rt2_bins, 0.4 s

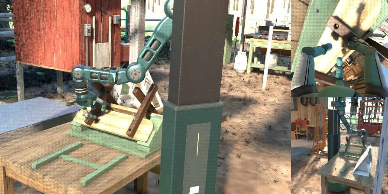R 319 286 138, 37 -61 -70, 43 -56 71, 47, tips 0 -31 153, 29 17 153, -27 15 152. Base. Camera -1286 780 641, 88 -42 -25, -42 -91 4

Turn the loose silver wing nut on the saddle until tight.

0 134 143 138 127 131 131 178 128 128 128 128 128 128 128 128 128 128 128 128
